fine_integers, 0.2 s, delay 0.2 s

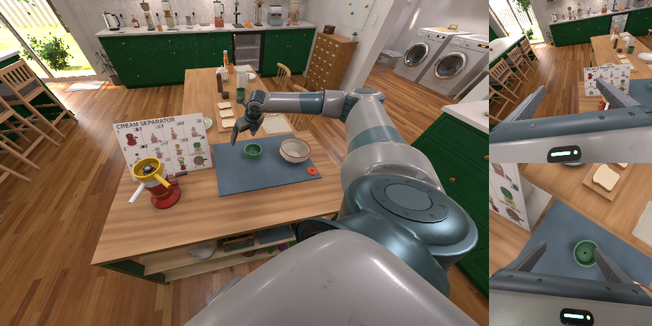R 664 -433 168, 37 0 -93, 0 -100 -1, 120. L 562 322 616, 85 -23 -47, -28 -96 -3, 128. Base. Head -36 48. Camera 119 -46 720, 54 -39 -75, -59 -81 0
66446,-43318,16809,-30799,46,-5930,12042,56233,32204,61616,25656,-3839,15493,12800,0,0,0,-6270,8392

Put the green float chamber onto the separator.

66026,-50222,10016,-31080,2337,-5837,12042,56220,32178,61623,25657,-3829,15503,12800,0,1,1,-6251,8379
